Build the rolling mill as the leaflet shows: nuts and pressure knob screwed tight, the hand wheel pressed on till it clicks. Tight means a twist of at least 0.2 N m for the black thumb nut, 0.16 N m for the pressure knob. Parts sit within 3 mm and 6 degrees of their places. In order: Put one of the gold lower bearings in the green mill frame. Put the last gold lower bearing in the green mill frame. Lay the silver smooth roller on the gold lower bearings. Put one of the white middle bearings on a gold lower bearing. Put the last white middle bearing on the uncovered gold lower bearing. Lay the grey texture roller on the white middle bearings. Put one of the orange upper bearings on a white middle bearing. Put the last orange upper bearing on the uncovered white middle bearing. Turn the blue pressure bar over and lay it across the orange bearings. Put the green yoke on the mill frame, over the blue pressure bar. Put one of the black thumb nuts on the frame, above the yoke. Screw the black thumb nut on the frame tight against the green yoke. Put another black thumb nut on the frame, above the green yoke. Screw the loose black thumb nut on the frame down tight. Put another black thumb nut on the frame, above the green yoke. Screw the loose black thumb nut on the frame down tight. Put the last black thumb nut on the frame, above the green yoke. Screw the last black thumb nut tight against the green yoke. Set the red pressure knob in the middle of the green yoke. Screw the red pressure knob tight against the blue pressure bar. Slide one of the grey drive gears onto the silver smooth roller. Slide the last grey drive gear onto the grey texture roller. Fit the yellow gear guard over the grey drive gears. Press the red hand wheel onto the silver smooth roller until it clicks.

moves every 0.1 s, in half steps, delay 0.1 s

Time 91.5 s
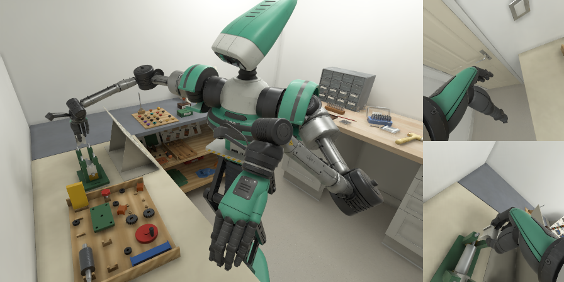C529 R341639511498600503443496582023t516528624i522565626m505567625r488560621l472562609e424570538 L513598337500600500556500583096t515512623i521394624m504394625r487393622l472396602e594599372

hold
R501508503501500498500
R503520504499500497500
R502530501
R502536501
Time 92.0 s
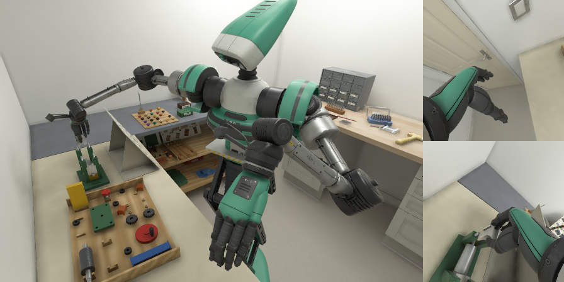C529 R341641511499600503443497582023t516528624i522565626m505567625r488560621l472562609e423571538 L513598337500600500556500583096t515512623i521394624m504394625r487393622l472396602e594599372

R500530500
R500520500
R501514498
R502512501
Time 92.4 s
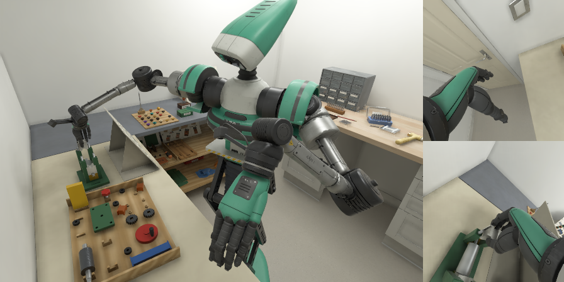C529 R341648511499600503443497582023t516528624i522565626m505567625r488560621l472562609e423572536 L513598337500600500556500583096t515512623i521394624m504394625r487393622l472396602e594599372

hold
R500502500
hold
hold
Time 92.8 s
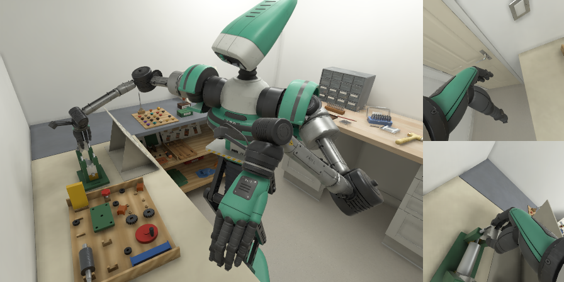C529 R342650511499600503443497582023t516528624i522565626m505567625r488560621l472562609e422572536 L513598337500600500556500583096t515512623i521394624m504394625r487393622l472396602e594599372

R500510500507500503500
R501520498512500508500
R502526501510500507500
R499528502
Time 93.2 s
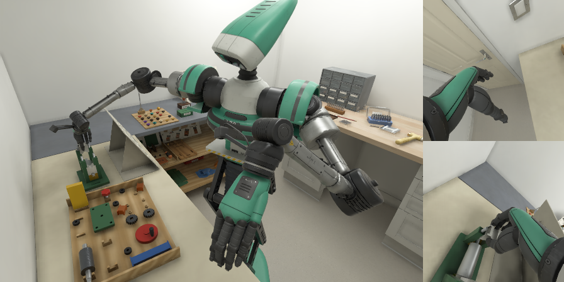C529 R342652511496600508443491582023t516528624i522565626m505567625r488560621l472562609e422573534 L513598337500600500556500583096t515512623i521394624m504394625r487393622l472396602e594599372

R499530502
R499532502
R499534502t504533487m500488495r501500501
R499536502r501497499
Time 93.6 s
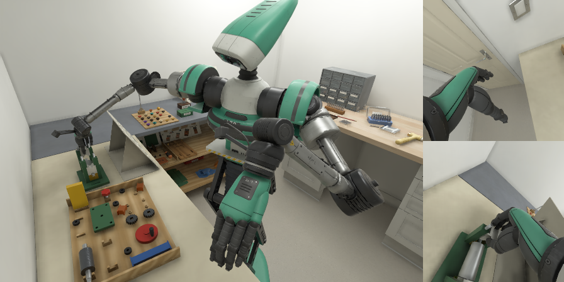C529 R342658511495600508443490582023t516528624i522565626m505566625r488564622l472562609e421575532 L513598337500600500556500583096t515512623i521394624m504394625r487393622l472396602e594599372

R499532502
R499528502
R499526502496502498500l502499499
R499522502495502497500
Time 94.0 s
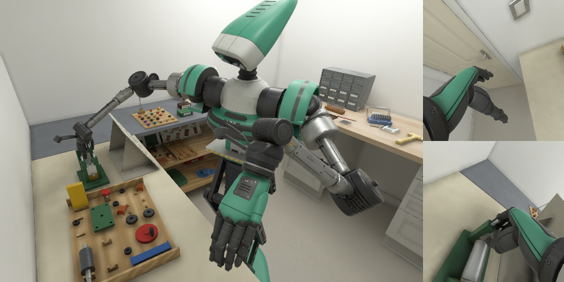C529 R342664511496600508443491582023t516528624i522565626m505566625r488564622l471562610e420577530 L513598337500600500556500583096t515512623i521394624m504394625r487393622l472396602e594599372

R497514501496500498500
hold
R500502500
R500500500
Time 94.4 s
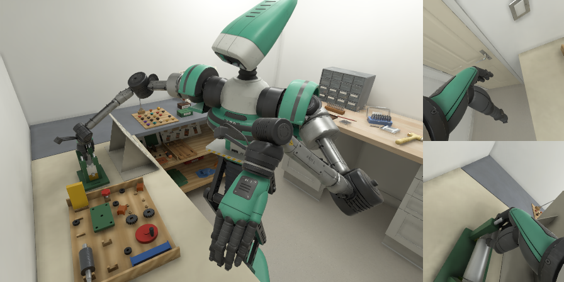C529 R342667511497600505443494582023t516528624i522565626m505566625r488563621l472562609e419577529 L513598337500600500556500583096t515512623i521394624m504394625r487393622l472396602e594599372

Rt503525491i498483494m500491497r500498500l502499500
Rt501509498i499494499m500497499r500499500l501500500
R500498500500498500500t500499500i500501500m500501500r500501500l500501500
R500490500497500496500t500499500i501501500m500501500
R500476500495502496500t500499500i501502500m500502500r500502500l500502500
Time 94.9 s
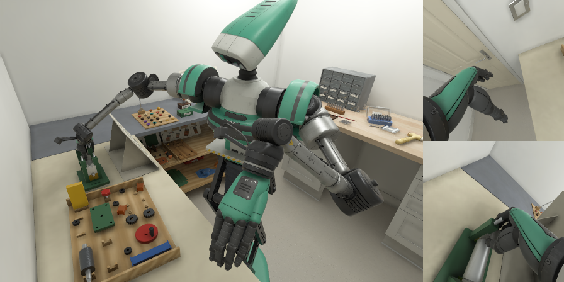C529 R342667511497600505443494582025t516526624i522566626m505567625r488564622l472562609e420577530 L513598337500600500556500583096t515512623i521394624m504394625r487393622l472396602e594599372

R500454500t500499500i500502500m500502500r500503500l500503500
R500434500498500499500t500495500i500506500m500505500r500507500l500508500
R500412500t499493500i499507500m500507500r500509500l500512500
R500402500i499506499m500505500l501510500
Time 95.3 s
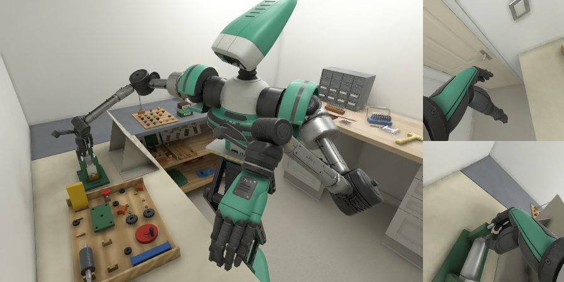C529 R342658511499600503443497582031t516524624i522569626m505570625r488568622l472567609e421574533 L513598337500600500556500583096t515512623i521394624m504394625r487393622l472396602e594599372

R500432500r500504500l501506500
R500474500t500499500i499501500m499500500
hold
hold
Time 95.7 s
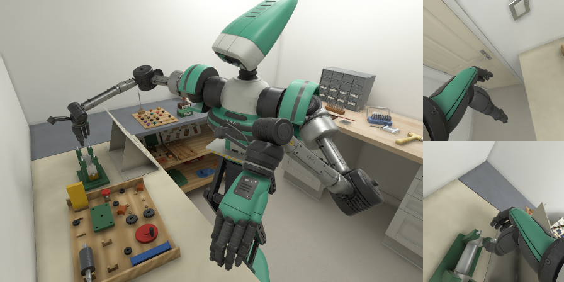C529 R342644511499600503443497582042t515518624i521575625m504575625r488575622l472577609e423571537 L513598337500600500556500583096t515512623i521394624m504394625r487393622l472396602e594599372

R500500500t500501500
hold
Rt500497501i501504501m500502501r500499499
Rt500487501i501514501m501510501r500487494l501494499
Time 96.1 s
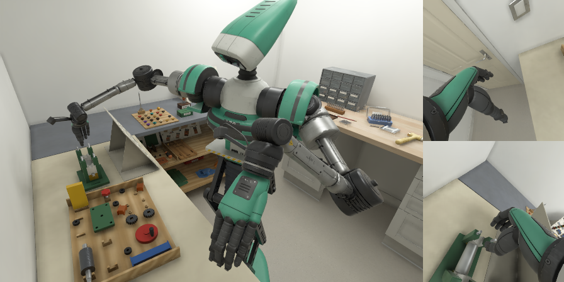C529 R342644511499600503443497582042t515519624i521575626m504575625r488575622l473577609e423571537 L513598337500600500556500583096t515512623i521394624m504394625r487393622l472396602e594599372

Rt500477500i502522500m502521501r501470476l504476491
Rt500474498i502522498m502526499r502468458l507462470
Rm502521498r500482455l505472459
Rt500491498i501509498m501511499r500496472l502489466
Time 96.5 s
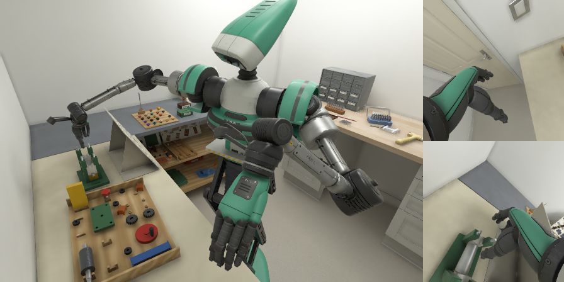C529 R342644511499600503443497582092t515493624i523600626m506599626r488541587l478543589e423571537 L513598337500600500556500583096t515512623i521394624m504394625r487393622l472396602e594599372

Rr500500488l500499482
Rm500501500r501500496l500500492
Rr501500498
R503498495500498500500t500507501i500497501m500497500l501501497
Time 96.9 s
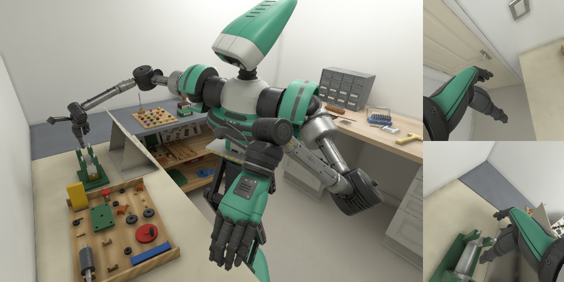C529 R342644511499600503443497582096t515488623i524606624m506606625r490540567l478538561e423571537 L513598337500600500556500583096t515512623i521394624m504394625r487393622l472396602e594599372

R516492463501490498500t500512501i500492501m500492500
R531484428501480498500t500515501i500489501m500488500
R541484407502474496500t500513500i500488500m500488500
R543490403504472497500t500512500i500489500m500488500
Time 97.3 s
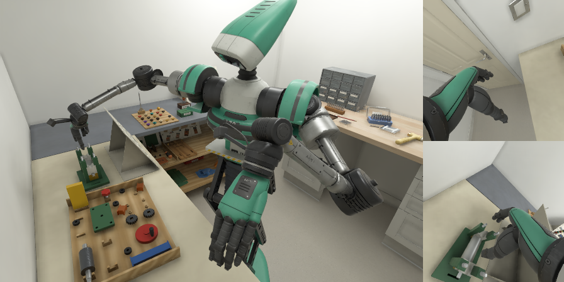C529 R346642501500600504435497576079t515502624i523596625m506596625r490540566l479539559e423571537 L513598337500600500556500583096t515512623i521394624m504394625r487393622l472396602e594599372

R546494396504470497500t500507500i500488500m500488500
R549498390502468496500t500507500i500498500m500498500
R549500390503468495500t501518498i500494500m500494499r500500498l500500498
R546500396504470495500t500501500i500497500m500496500r500499500l500499500
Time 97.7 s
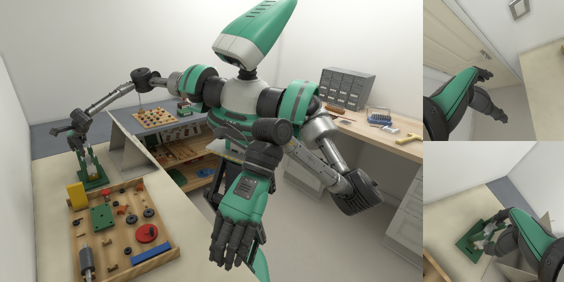C529 R356641479501600506420497560058t515513624i523586626m506586625r490540566l479539559e421572533 L513598337500600500556500583096t515512623i521394624m504394625r487393622l472396602e594599372

R545500398502470496500t500508499i500493499m500492499r500500499l500500499
R545500398502470496500t499492501i500499500m500499501r500500501l500500501e482510455
R545500398504470497500m500501500
R544498397503470499500
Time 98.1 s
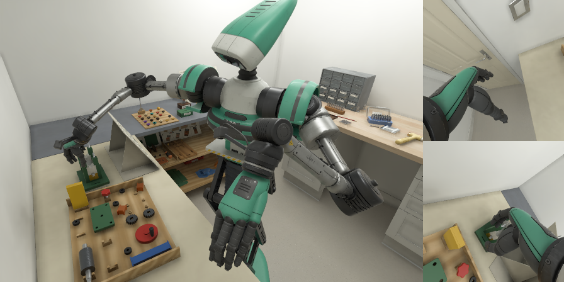C529 R366641458502600509409498541048t515517624i523580625m506580625r490540566l479539559e417576524 L513598337500600500556500583096t515512623i521394624m504394625r487393622l472396602e594599372

R545502399504470497500
R546500400504472497500
R546498400503472499500
R545498398503470499500
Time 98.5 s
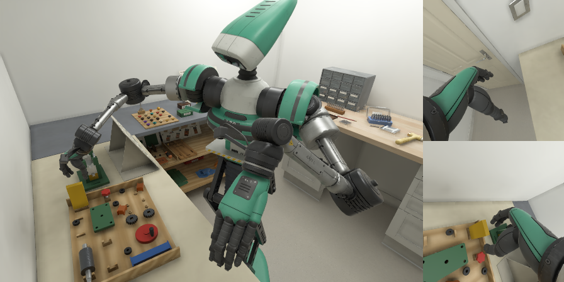C529 R375641437501599512402498521054t514513625i523581625m506581625r490540566l479539559e414579512 L513598337500600500556500583096t515512623i521394624m504394625r487393622l472396602e594599372

R545500398503470499500
R545500398503470499500
R546500400503472499500e505508422
R546502400503472499500e508504424
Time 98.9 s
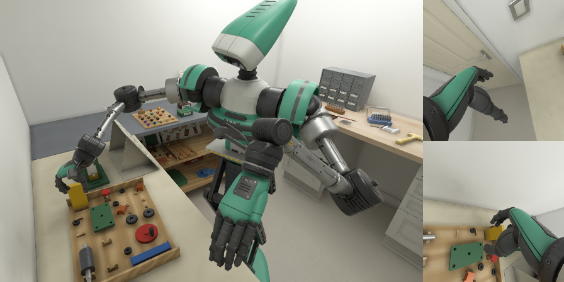C529 R385641415498599515400499499054t514513625i523581625m506581625r490540566l479539559e414583497 L513598337500600500556500583096t515512623i521394624m504394625r487393622l472396602e594599372

R545506404503470499500e513506424
R542516409504470500500e517508428
R538532416504470502500
R533550427502470501500
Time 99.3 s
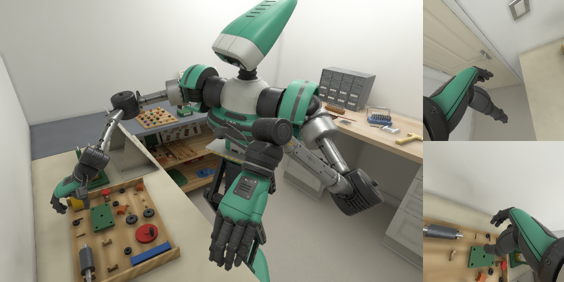C529 R394643396495598517402499478054t514513625i523581625m506581625r490540566l479539559e416584480 L513598337500600500556500583096t515512623i521394624m504394625r487393622l472396602e594599372

R530570439503470499500
R525584448502470501500
R524594451502470501500
R521590457502474501500
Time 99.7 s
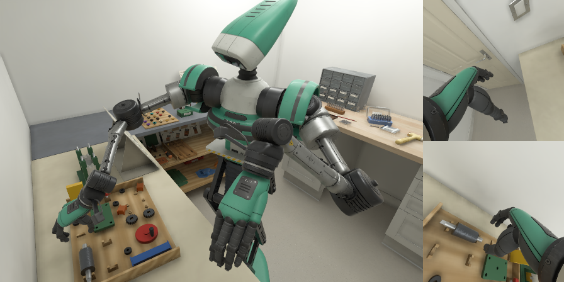C529 R400658383491598518410500457054t514513625i523581625m506581625r490540566l479539559e421590470 L513598337500600500556500583096t515512623i521394624m504394625r487393622l472396602e594599372

R512560475502484501500
R503524493499492502500
R499504502
hold
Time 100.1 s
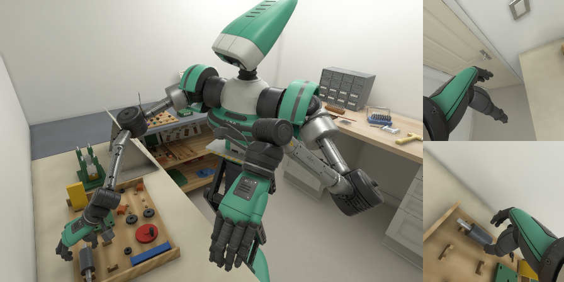C529 R402668378489598519415500448054t514513625i523581625m506581625r490540566l479539559e426595464 L513598337500600500556500583096t515512623i521394624m504394625r487393622l472396602e594599372

hold
hold
R499518502
R498538504498498499500e504508495
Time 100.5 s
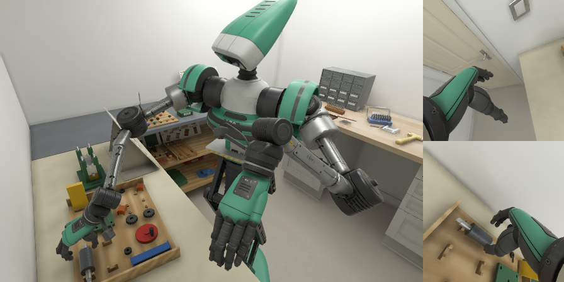C529 R402668378489598518415500448054t514513625i523581625m506581625r490540566l479539559e426595465 L513598337500600500556500583096t515512623i521394624m504394625r487393622l472396602e594599372

R498550504
R498548499
R500544500
R502534501
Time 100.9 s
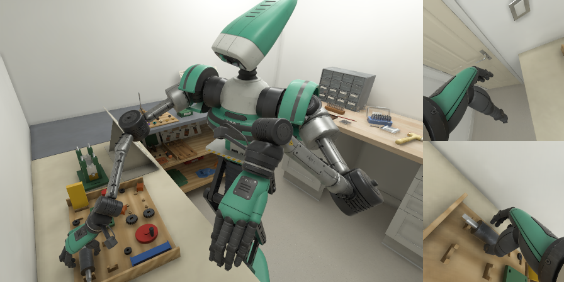C529 R402679378489598517415500447054t514513625i523581625m506581625r490540566l479539559e428598463 L513598337500600500556500583096t515512623i521394624m504394625r487393622l472396602e594599372

R500518500
R500506500500500500500
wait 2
Rt501503500i500497500m500498500
Rt501505500i500495500m500495500
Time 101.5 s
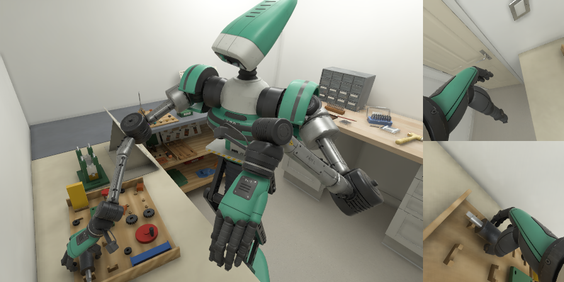C529 R402682378489598517415500447054t514513625i523581625m506581625r490540566l479539559e430600462 L513598337500600500556500583096t515512623i521394624m504394625r487393622l472396602e594599372

Rt500505500i500495500
Rt500505500i500495500m500495500
Rt500504500i500495500m500496500
Rt500499500i500495500m500496501
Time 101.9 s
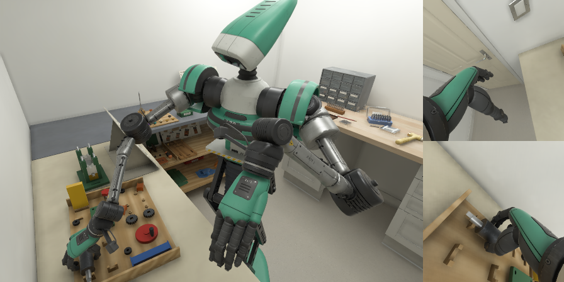C529 R402682378489598517415500447044t515518625i523576626m506576625r490540566l479539559e430600462 L513598337500600500556500583096t515512623i521394624m504394625r487393622l472396602e594599372

Ri500495500m500496501
Ri500497500m500495500
Ri500500499m500494500
Rt501517497i499492498m500492497r500500499l500500499
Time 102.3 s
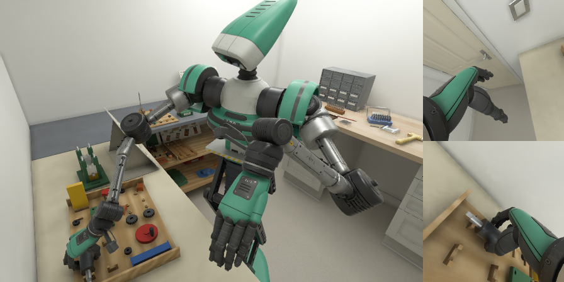C529 R402682378489598517415500447040t515517625i524571626m506572626r490540566l479539559e430600462 L513598337500600500556500583096t515512623i521394624m504394625r487393622l472396602e594599372

Rt503533491i498484496m499486494r500500497l501500497
Rt504544483i498478493m499479490
Rr500500497l501501497
Ri498477493m499478491r500500497l501500498
